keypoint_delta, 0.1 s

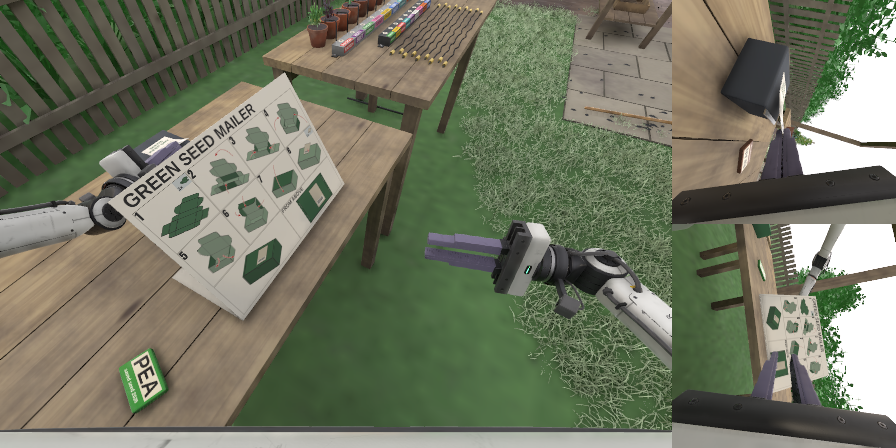R 179 451 292, -96 9 25, -1 -95 32, 22. L -396 453 578, 9 19 98, -38 -90 21, 0. Base. Head 0 53. Camera 1361, 0 79 61, 100 0 0

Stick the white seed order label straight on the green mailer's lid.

R500500500 L499468500502504499498496501 B500500500 E499500
